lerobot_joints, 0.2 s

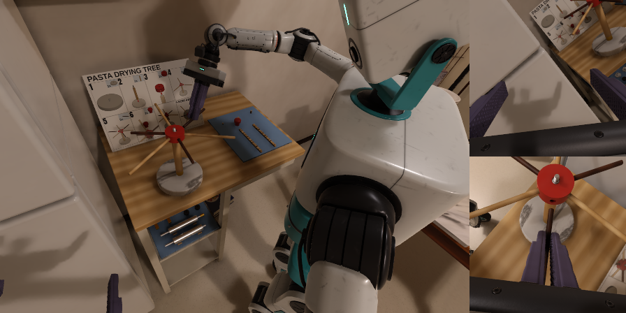R joints 90 36 -85 80 -67 74 -49, 540 -83 234, -1 52 -86, 100 1 0, 8. L joints -22 46 64 107 113 -85 105, 383 460 317, 74 -58 -33, -67 -61 -43, 128. Torso joints 401. Base. Camera 143 439 716, 28 -64 -72, -88 -48 9
{"right_j1.pos": 90.4, "right_j2.pos": 36.2, "right_j3.pos": -85.0, "right_j4.pos": 79.9, "right_j5.pos": -67.3, "right_j6.pos": 74.1, "right_j7.pos": -48.9, "right_grip.pos": 6, "left_j1.pos": -22.0, "left_j2.pos": 45.8, "left_j3.pos": 63.7, "left_j4.pos": 106.9, "left_j5.pos": 112.7, "left_j6.pos": -84.5, "left_j7.pos": 104.9, "left_grip.pos": 100, "t1.pos": 400.9, "forward.pos": 0.0, "left.pos": 0.0, "turn_left.pos": 0.0}

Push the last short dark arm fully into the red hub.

{"right_j1.pos": 90.4, "right_j2.pos": 35.9, "right_j3.pos": -85.0, "right_j4.pos": 79.9, "right_j5.pos": -67.5, "right_j6.pos": 73.8, "right_j7.pos": -48.6, "right_grip.pos": 0, "left_j1.pos": -22.0, "left_j2.pos": 45.8, "left_j3.pos": 63.7, "left_j4.pos": 106.9, "left_j5.pos": 112.8, "left_j6.pos": -84.6, "left_j7.pos": 104.9, "left_grip.pos": 100, "t1.pos": 400.9, "forward.pos": 0.0, "left.pos": 0.0, "turn_left.pos": 0.0}
